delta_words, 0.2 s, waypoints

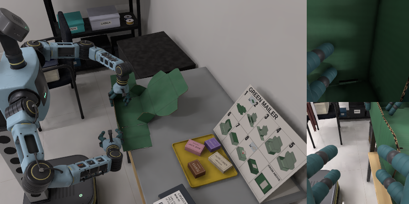R -225 996 885, -21 32 92, 97 0 22, 48, tips 19 -33 131, 19 32 131, -19 33 131, -19 -33 131. L -212 1009 1143, -21 97 -6, -94 -22 -27, 61, tips 19 40 131, 19 -37 131, -19 -37 131, -19 39 131. Base. Camera 1815, -1 66 75, 100 2 0

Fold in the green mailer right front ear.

R right 15 away 10 cw 3 open 9t500495500i500507500m500504500r500496500 L down 3 tipleft 1t500498500i500499500m500499500r500500500 B500500500
